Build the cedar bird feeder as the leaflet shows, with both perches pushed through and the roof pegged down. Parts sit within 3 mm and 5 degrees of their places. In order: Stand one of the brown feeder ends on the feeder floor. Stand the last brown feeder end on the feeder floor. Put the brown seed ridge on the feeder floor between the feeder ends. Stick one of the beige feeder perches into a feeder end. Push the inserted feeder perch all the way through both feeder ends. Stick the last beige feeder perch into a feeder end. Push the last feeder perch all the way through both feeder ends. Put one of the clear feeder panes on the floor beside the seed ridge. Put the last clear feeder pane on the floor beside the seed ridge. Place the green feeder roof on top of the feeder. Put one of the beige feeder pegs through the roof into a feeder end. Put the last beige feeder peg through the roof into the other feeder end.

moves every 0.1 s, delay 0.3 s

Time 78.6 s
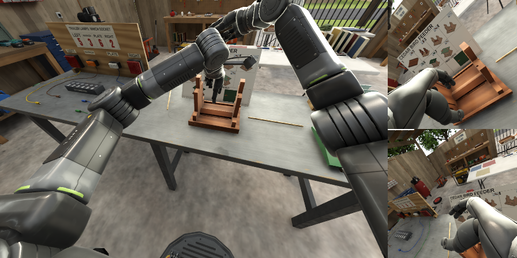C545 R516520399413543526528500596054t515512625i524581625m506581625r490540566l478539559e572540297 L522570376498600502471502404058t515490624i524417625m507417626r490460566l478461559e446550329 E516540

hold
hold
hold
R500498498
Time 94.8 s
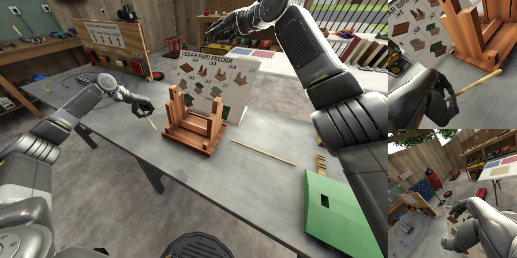C545 R516521399413543525528500596054t515512625i524581625m506581625r490540566l478539559e572540297 L440603383506599491422500438000t517464606i519447608m506456563r490457556l478458551e390567303 E516540

L499504495500483500500t500495498i501507496m500499500
L500505495500486500500
L501503496500492500500
hold
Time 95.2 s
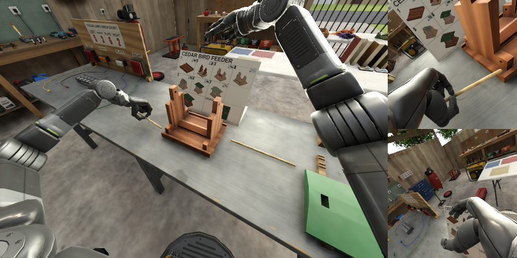C545 R516521399413543525528500596054t515512625i524581625m506581625r490540566l478539559e572540297 L438605382509599493441500419000t517464606i519447608m506456563r490457556l478458551e385566297 E516540

hold
hold
L506498497
L510498496
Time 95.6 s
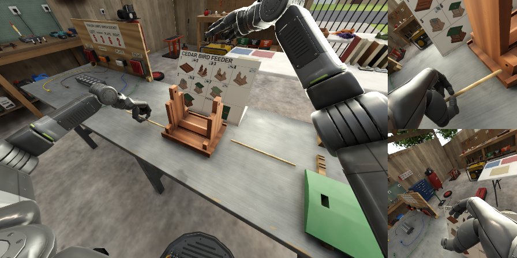C545 R516520399413543526528500596054t515512625i524581625m506581625r490540566l478539559e572540297 L438606381509599495453500412000t517464606i519447608m506455563r490457556l478458551e383565295 E516540

L510498495
L507498496
L505498496
L505499497
L504499497
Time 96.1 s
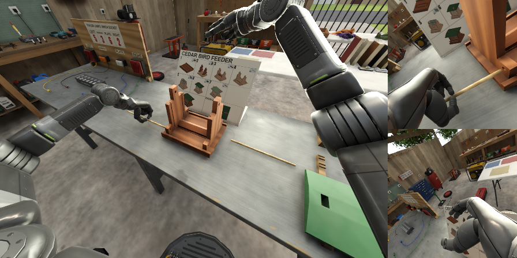C545 R516520399413543525528500596054t515512625i524581625m506581625r490540566l478539559e572540297 L441606380509599495452500412000t517464606i519447608m506455563r490457556l478458551e384565295 E516540

hold
hold
hold
L508498495
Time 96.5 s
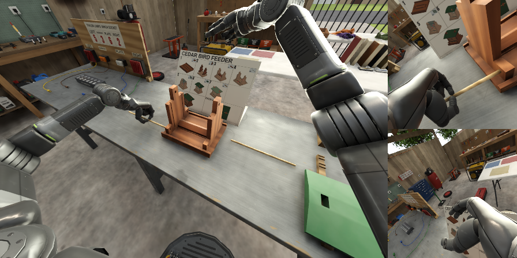C545 R516520399413543526528500596054t515512625i524581625m506581625r490540566l478539559e572540297 L442606379509599495452500412000t517464606i519447608m506455563r490457556l478458551e384565295 E516540

L516498490
L522499486500499499500
L525499485
L526499484
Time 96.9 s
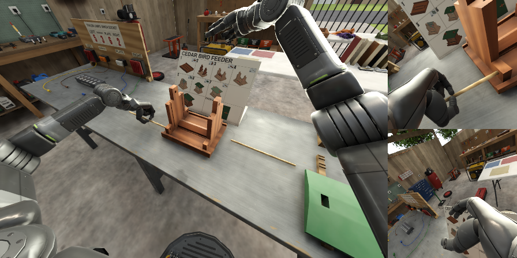C545 R516520399413543526528500596054t515512625i524581625m506581625r490540566l478539559e572540297 L445606378510599495452500412000t517464606i519447608m506455563r490457556l478458551e384565295 E516540

L524499485t500496498i501505496
L515499490t500499500i500502499
Lt500501500i500499500
Lt500502500
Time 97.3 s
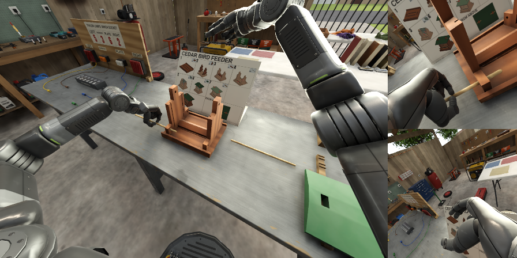C545 R516520399413543526528500596054t515512625i524581625m506581625r490540566l478539559e572540297 L454606372510599495453500412000t517464606i519447608m506455563r490457556l478458551e384567296 E516540

Lt500502500i500498500
L501498499t500503500i499496500
Lt500506501i499491500m500501505r500501502l500501501
Lt500503500m500501506r500502506l501502505
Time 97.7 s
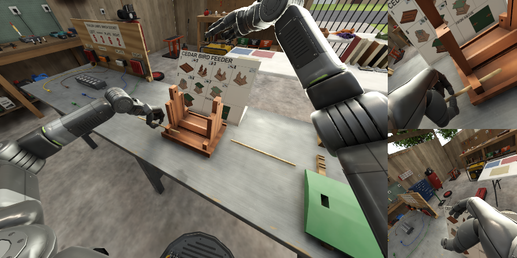C545 R516520399413543526528500596054t515512625i524581625m506581625r490540566l478539559e572540297 L457606371510599495453500412000t517465606i519446608m506455563r490457556l478458551e385567297 E516540

Lm500500506r500502504l500502504
Lm500500506r500503504l501502504
Lm500501505r500501505l500501504
Lm500501504
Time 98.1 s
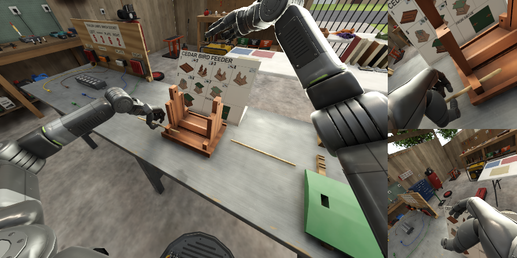C545 R516520399413543525528500596054t515512625i524581625m506581625r490540566l478539559e572540297 L457606371510599495453500412008t517470607i518438608m506456568r490459559l479460553e385567297 E516540

Ll500499503
Lm500500501l501500502
Lm500500501r500500501
L498499500
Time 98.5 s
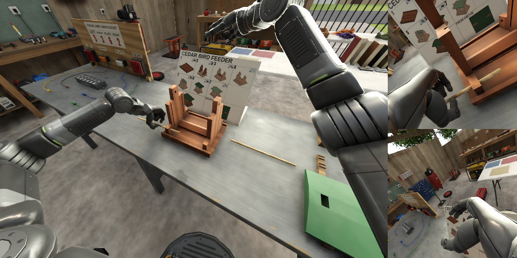C545 R516520399413543526528500596054t515512625i524581625m506581625r490540566l478539559e572540297 L457606371510599495453500412008t517469606i518437608m506456573r490460564l478461558e385567297 E516540

L486500506498500497500
L472501513496500493500
L462501519495500490500
L459502520495501490500
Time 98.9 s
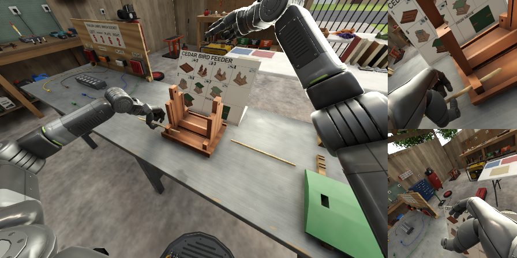C545 R516520399413543526528500596054t515512625i524581625m506581625r490540566l478539559e572540297 L457606371510599495453500412008t517469606i518437608m506457574r490460566l479461560e385567297 E516540

L459502520495501490500
L461502519495500490500
L470504515497500493500e507503508
L478506510498500496500e506502507
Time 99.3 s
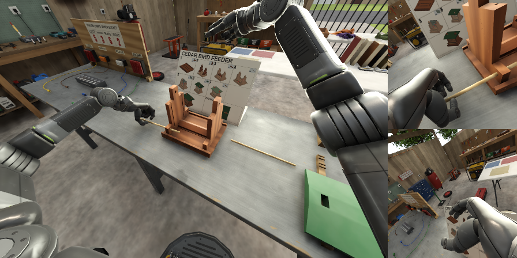C545 R516520399414543526528500596054t515512625i524581625m506581625r490540566l478539559e572540297 L443607378522597488453500412008t517469606i518437608m506457574r490460566l479461560e383567294 E516540

L490504505
L497501501
hold
Lt500497500i500503500
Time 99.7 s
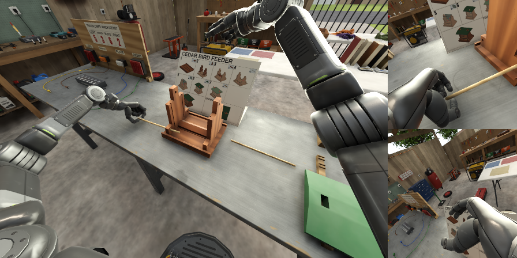C545 R516521399413543526528500596054t515512625i524581625m506581625r490540566l478539559e572540297 L430610385533593482452500412008t517469606i518437608m506457574r490460566l479461560e386568297 E516540

Lt500495500i500505500
Li500505500
Li501506500
Li501506500
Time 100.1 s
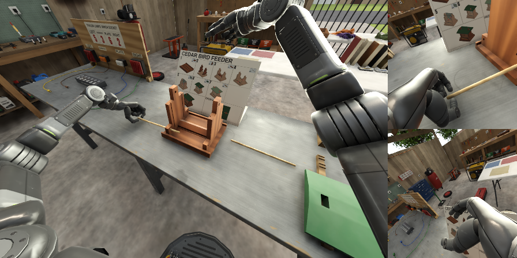C545 R516520399413543526528500596054t515512625i524581625m506581625r490540566l478539559e572540297 L429610385532593482452500412006t517468606i518438608m506457574r490460566l479461560e386568297 E516540

Lt500499500i501506500
Lt500502500i500501499
Lt501499498i501502497m500500499r500500499l500500499
Lt501495497i501504496m500500497r500500497l500500497
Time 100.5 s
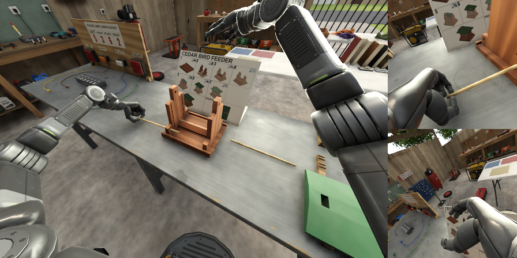C545 R516521399413543526528500596054t515512625i524581625m506581625r490540566l478539559e572540297 L429610385532593482452500412000t517465607i519444609m506457574r490460566l479461560e386568297 E516540

Lt501494496i501505496
Li500505498m500500497r500500497
Lt501494498i501506498m500500497r500500497l501499497
Lm500500497
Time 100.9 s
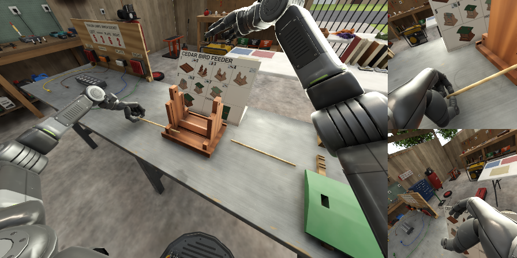C545 R516521399413543526528500596054t515512625i524581625m506581625r490540566l478539559e572540297 L429610385532593482452500412000t518465605i519446607m506457572r490460564l479461558e386568297 E516540

L502498498m500500497r500500497
L505495498501501502500i501507497m500500497r500500497l500500498
L511491496502502504500
L519491492502502504500t500494497m500500497r500499497l500500498
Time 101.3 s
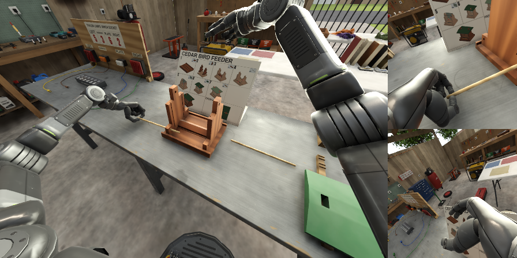C545 R516521399413543526528500596054t515512625i524581625m506581625r490540566l478539559e572540297 L429610385532593482452500412000t518464605i519446608m507456569r490460561l479460555e386568297 E516540

L524495487
L527498484
L527498483m500499498r499499499l500499499
L528498483
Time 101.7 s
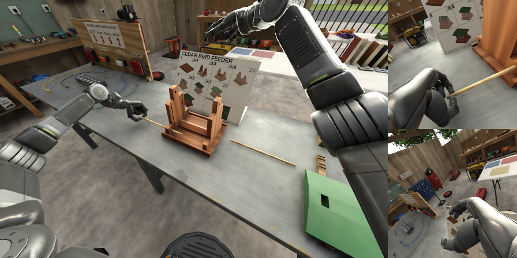C545 R516521399413543525528500596054t515512625i524581625m506581625r490540566l478539559e572540297 L434608383528595484451500413000t518464606i520446608m507456565r491460558l479460553e385567297 E516540

L528499483
L528499483m500499499r500498499l500499499
L526499484
L517498490
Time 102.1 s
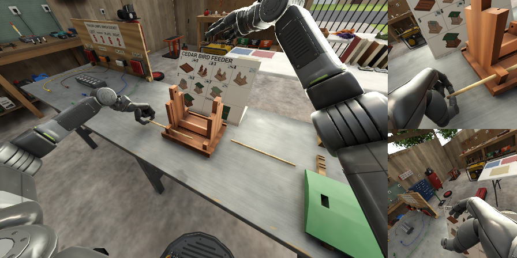C545 R516521399413543525528500596054t515512625i524581625m506581625r490540566l478539559e572540297 L446607377528595484451500413000t518464606i520446608m507455563r490459557l478459552e384567295 E516540

L507499495
hold
hold
L503497498501501501500
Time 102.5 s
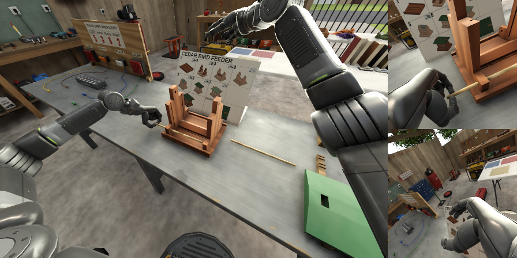C545 R516521399413543526528500596054t515512625i524581625m506581625r490540566l478539559e572540297 L454608372528595484451500413000t518464606i520446608m507455563r490457556l478458551e384568295 E516540

L506497497
L508497496501501501500
L507499495
L505499496
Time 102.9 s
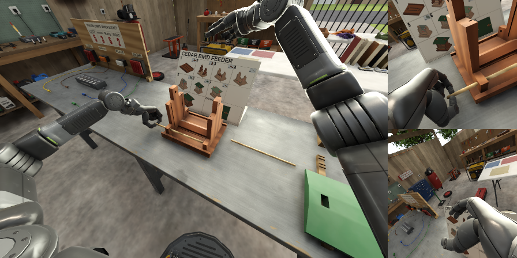C545 R516521399413543525528500596054t515512625i524581625m506581625r490540566l478539559e572540297 L454607372527595484450500413000t518464606i520446608m507455562r490457556l478458551e384568295 E516540

hold
hold
hold
L506498496
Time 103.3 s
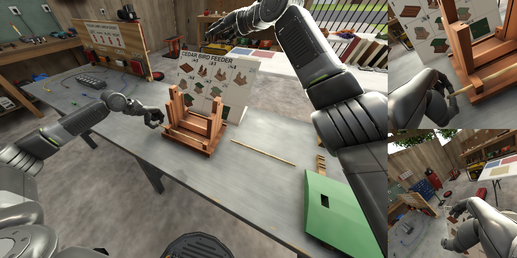C545 R516521399413543526528500596054t515512625i524581625m506581625r490540566l478539559e572540297 L457607371526595484450500414000t518464606i520446608m507455562r490457556l478458551e384568295 E516540

L512498493
L515498491
L515499490
L514499490
L514499491e502499503
L509498494
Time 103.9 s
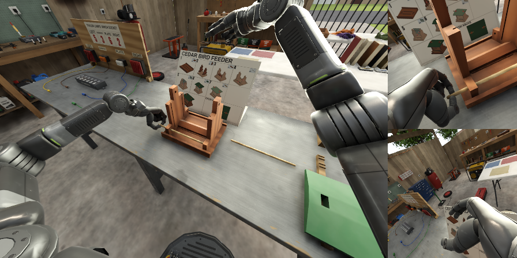C545 R516521399413543526528500596054t515512625i524581625m506581625r490540566l478539559e572540297 L460607369526595484450500414000t518464606i520446608m507455562r490457556l478458551e385568296 E516540

hold
hold
hold
Lt500497499i500503498
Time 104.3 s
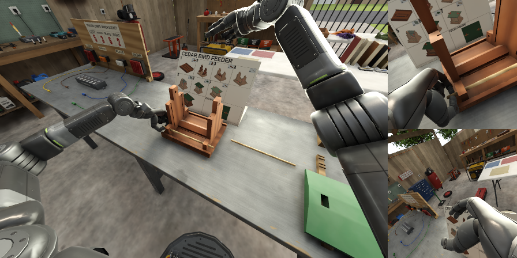C545 R516521399413543526528500596054t515512625i524581625m506581625r490540566l478539559e572540297 L465607366526595484450500414000t518464606i520446608m507455562r490457556l478458551e385568297 E516540

L501499499t499500500i500501500
Lt500501500i500499500
Lt500502500i500498500
Lt500502500i500498499
Lt500503501i500497500
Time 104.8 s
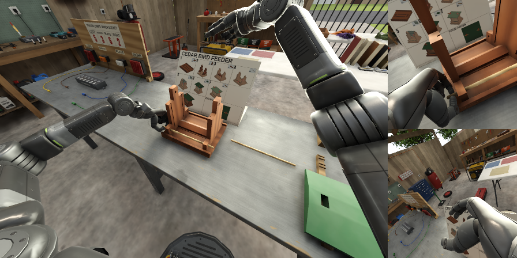C545 R516521399413543526528500596054t515512625i524581625m506581625r490540566l478539559e572540297 L465607366527595484450500414000t517465606i519446609m507455562r490457556l478458551e385568296 E516540

Lt500506500i499492500m500501504r500501504l500501503
Lt500504500i499493500m500502507
Lt500501500m500501508r500502507l501502506
Lm500501507l500501504
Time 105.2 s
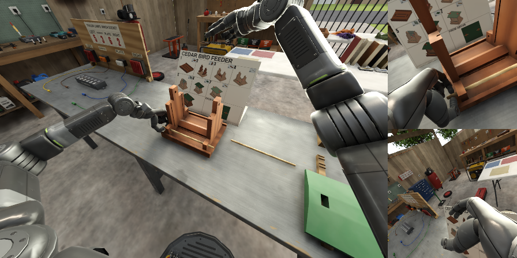C545 R516521399413543526528500596054t515512625i524581625m506581625r490540566l478539559e572540297 L465607366527595484450500414004t518468606i519443608m507455563r490457556l478458551e385568296 E516540

Lm500500505r500500504l500500503
Li499500500r500500502l500500502
Lr500500502
hold
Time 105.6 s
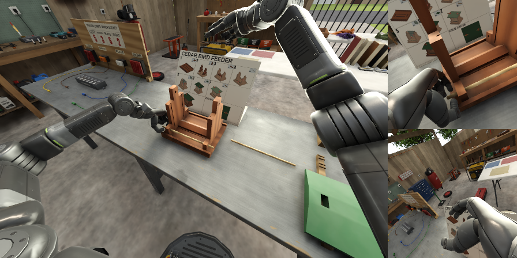C545 R516521399413543526528500596054t515512625i524581625m506581625r490540566l478539559e572540297 L465607366527595484450500414008t518470606i518437608m507457572r490459563l478460557e385568296 E516540

Lm500500501r500500502l501500501
Rt499499500i499501500 Lr500501501
Rt500494500i498507501m499490497 Ll500500501
Rt500486501i495516501m499471479
Rt500479499i494518499m499464460
Rt500481498i494517497m500474456
Ri498510497m500491474
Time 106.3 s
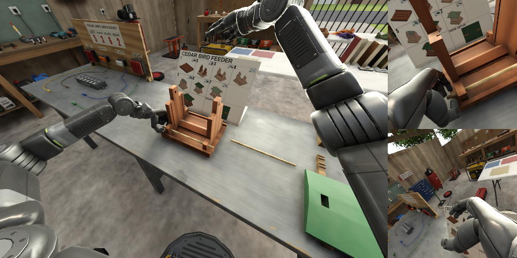C545 R516521399413543526528500596055t515511625i523583626m506579625r490540566l478539559e572540297 L465607366527595484450500414008t518470606i518437608m507457574r490460566l479460559e385568296 E516540

Ri497505499m501498490
Rm501500495
hold
hold
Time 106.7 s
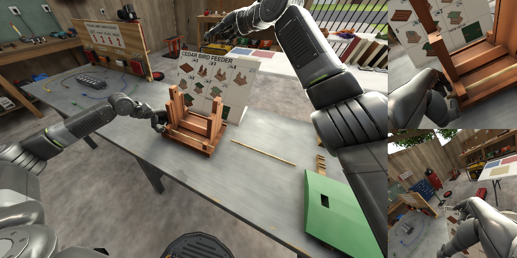C545 R516521399413543526528500596070t515489623i517604624m505544580r490540566l478539559e572540297 L465607366527595484450500414008t518470606i518437608m507457574r490460566l478461559e385568296 E516540

hold
hold
hold
hold
hold
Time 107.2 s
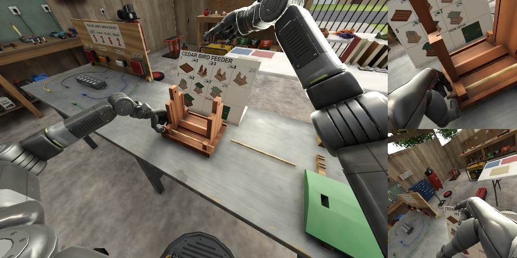C545 R516521399413543526528500596072t515488623i515605624m506544575r490540566l478539559e572540297 L465607366527595484450500414008t518470606i518437608m507457574r490460566l478461559e385568296 E516540

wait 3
R508510489499501496500t500502501i500492502 L494491502
R516522480497502493500t500507502i500487502 L488483506
R525532472495503490500t500511501i500484497 L484477508
R526534469494502488500t500513501i500488494 L484478507
R527538467494503487500t500510500i500489487 L488484505
R526539467494503487500i501489485
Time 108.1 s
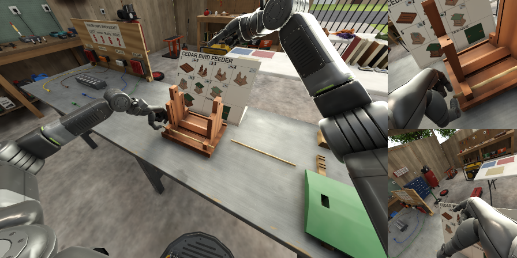C545 R520527394417549526530501595063t515491624i515595626m506544575r490540566l478539559e578544296 L462603368527595484450500414008t518470606i518437608m507457574r490460566l478461559e385567296 E516540

R526539467494502487500i501489489e533513482
R527538467494502486500t500500497i501490494
R528538467494502486500t500505493i501491499
R527539467493503487500t501510485i501495500
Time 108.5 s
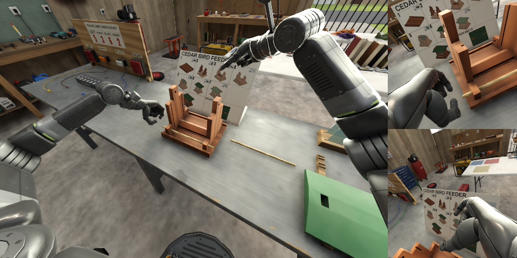C545 R531543382429565526535502593042t515504626i516578611m506544575r490540566l478539559e593552290 L458599370527595484450500414008t518470606i518437608m507457574r490460566l478461559e384565296 E516540

R526539467493503487500t501511484i501495500
R526539468494503487500t501510488i501496500
R527539468494502486500t501509494i500496500
R526539469494503487500t501510498e519507480
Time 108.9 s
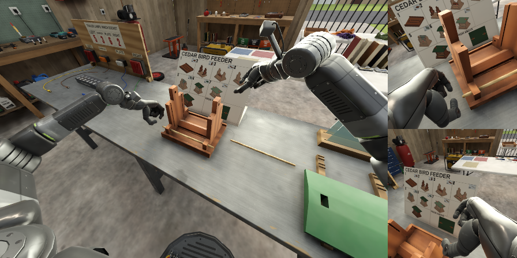C545 R542560369443579522540503592029t516512615i517569608m506544575r490540566l478539559e605557282 L458599370527595484450500414008t518470606i518437608m507457574r490460566l478461559e384565296 E516540

R526539469494503487500t501508500e518505480
R526539468493503487500t500503499i501494498m500500498r500500499l501500499
R526539468493503487500t500499500i500499500m500500499r500501500l501500500
R525540469494503487500t500502500i500501500r500500501
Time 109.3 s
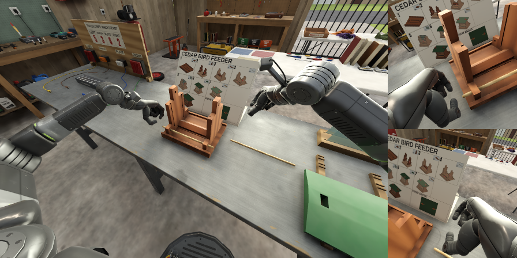C545 R553577356460590518545502590016t517523607i517565608m506544575r490540566l478539559e614561274 L458599370527595484450500414008t518470606i518437608m507457574r490460566l478461559e384565296 E516540

R524542471494503487500t501504500m500500501r500500501l500500501
R522543473494503487500t500503499i500499499
R517541479495502490500t501509496i502490496m500500498r500500497l500500498e505509488
R511535486497501493500t500501500i500500501m499500500r500500499l500499500
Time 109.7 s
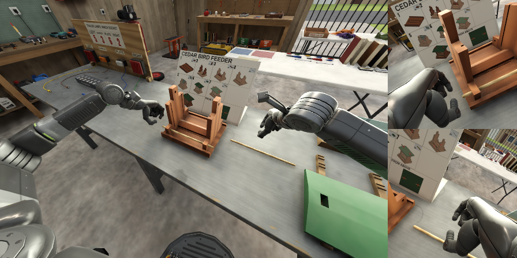C545 R563591345475596512548501588013t517525607i518563607m506544573r490541566l479539559e620564265 L458599370527595484450500414008t518470606i518437608m507457574r490460566l478461559e384565296 E516540

R506522492i499503501m500500501
Rr500500501l500500501
Rr500500501
hold
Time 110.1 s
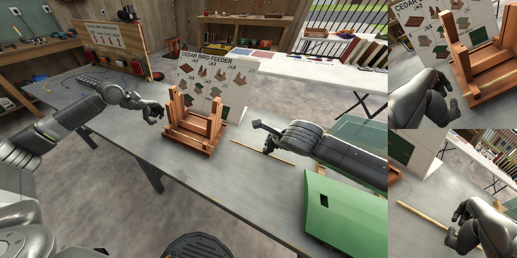C545 R571610336491599506551500586005t518532605i519560607m506544573r490540565l479539559e623569260 L458599370527595484450500414008t518470606i518437608m507457574r490460566l478461559e384565297 E516540

hold
hold
R500499500
hold
R500499500
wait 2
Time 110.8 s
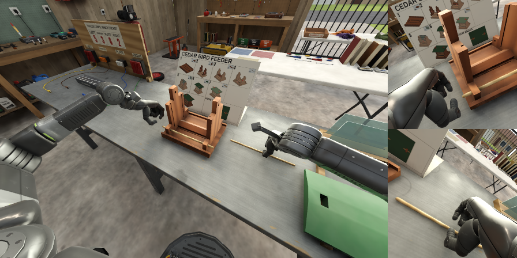C545 R571611336491599506551500586010t517530606i518565608m507544575r490540566l479539559e623570259 L458599370527595484450500414008t518470606i518437608m507457574r490460566l478461559e384565297 E516540

hold
R501507498500501500500
R501514497
R501517497
R501514498
R501508499
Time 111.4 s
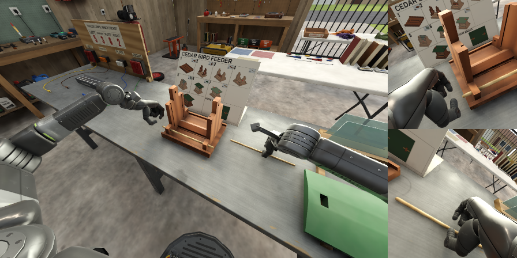C545 R571612336491599506552500586010t517530606i518565608m507544575r490540566l479539559e623570259 L458599370527595484450500414008t518470606i518437608m507457574r490460566l478461559e384565297 E516540

hold
hold
Rt500505500i500495500
hold
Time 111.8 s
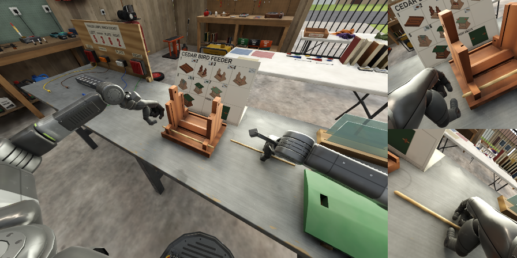C545 R571617335491599506552500586010t517530606i518565607m507544575r490540566l479539559e622573258 L458599370527595484450500414008t518470606i518437608m507457574r490460566l478461559e384565297 E516540

hold
Ri500495500
hold
Rt500501500i501495500
Rt500502500i501495500
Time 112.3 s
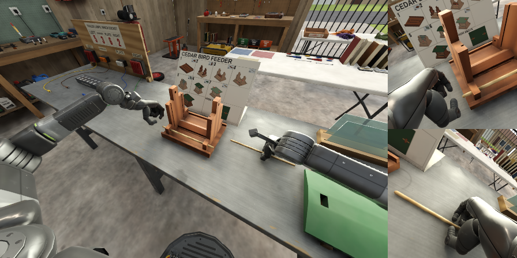C545 R571617335491599506552500586003t517534606i518560607m507544575r490540566l479539559e623573258 L458599370527595484450500414008t518470606i518437608m507457574r490460566l478461559e384565297 E516540

Rt500503500
Rt500499500i499500500
R501497499t500500499i500499499m500500499r500500499
R501491499t501503498i501497498m500500497r500500497l500500498
